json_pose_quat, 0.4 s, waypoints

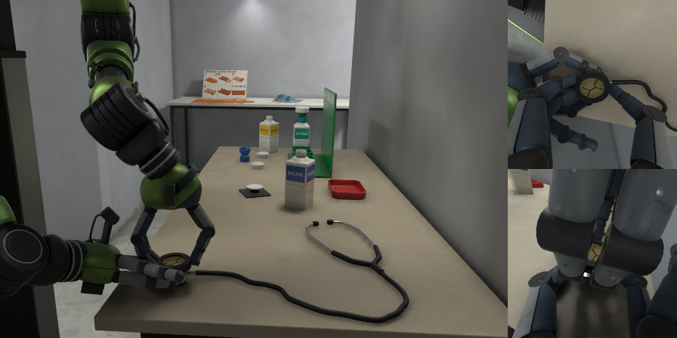R 419 -43 19, 77 59 -25, 64 -71 29, 60, tips 0 -21 146, 12 103 128, -12 11 142. L 417 -41 42, 0 0 -100, 85 52 0, 46, tips 0 33 145, 12 -31 147, -12 -31 146. Base. Camera 764 -541 344, -38 89 -25, 92 39 1
{"right": {"position": [0.419, -0.043, 0.019], "rotation": [0.109, -0.701, -0.365, -0.602], "gripper": 0.060, "thumb": [0.000, -0.021, 0.146], "index": [0.012, 0.103, 0.128], "middle": [-0.012, 0.011, 0.142]}, "left": {"position": [0.417, -0.041, 0.042], "rotation": [0.000, -0.490, -0.872, 0.000], "gripper": 0.046, "thumb": [0.000, 0.033, 0.145], "index": [0.012, -0.031, 0.147], "middle": [-0.012, -0.031, 0.146]}, "base": [0.000, 0.000, 0.000]}

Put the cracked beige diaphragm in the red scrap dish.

{"right": {"rotation": [0.109, -0.702, -0.364, -0.602], "gripper": 0.046, "thumb": [0.000, -0.017, 0.145], "middle": [-0.012, -0.009, 0.132]}, "left": {"position": [0.418, -0.043, 0.043], "rotation": [0.001, -0.007, -1.000, 0.000], "gripper": 0.031, "thumb": [0.000, 0.019, 0.142], "index": [0.012, -0.021, 0.145], "middle": [-0.012, -0.021, 0.145]}}
